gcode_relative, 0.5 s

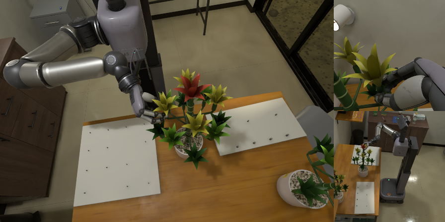R 488 109 382, 30 81 -50, 94 -34 0, 9, tips 12 26 105, 21 47 107, 6 48 105, -8 35 50. Base. Camera 712 122 807, -48 -1 -88, 14 99 -9

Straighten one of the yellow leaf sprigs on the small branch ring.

G91 G1 X0.0 Y0.0 Z0.0 A0.0 B0.0 C0.0 S21.1
M100 (thumb) 0.7 -8.1 -0.8
M100 (index) -1.2 12.4 -1.7
M100 (middle) 0.2 7.4 0.5
M100 (ring) 0.0 -1.0 2.9
